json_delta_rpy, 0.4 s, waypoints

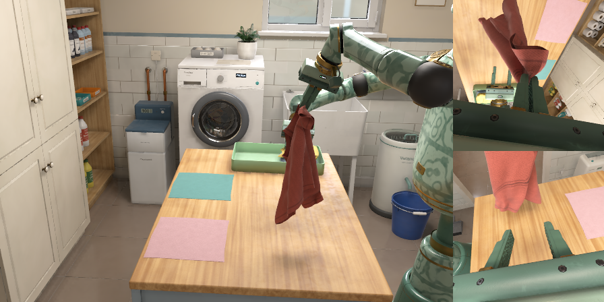R 515 -123 256, 10 79 -61, 99 -5 10, 50. L 520 58 478, 33 -30 -89, 94 3 34, 3. Base. Camera 668 1228 778, 6 -93 -36, -100 -7 1

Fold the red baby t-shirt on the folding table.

{"right": {"position": {"x": 7.4, "y": 12.4, "z": 0.5}, "rotation": {"roll": 14.1, "pitch": 1.7, "yaw": 2.2}}, "left": {"position": {"x": 0.0, "y": 0.0, "z": 0.1}, "rotation": {"roll": 0.0, "pitch": -0.1, "yaw": 0.0}, "grip": 0.02}, "base": {"forward": 0.0, "left": 0.1, "turn_left": 0.0}}
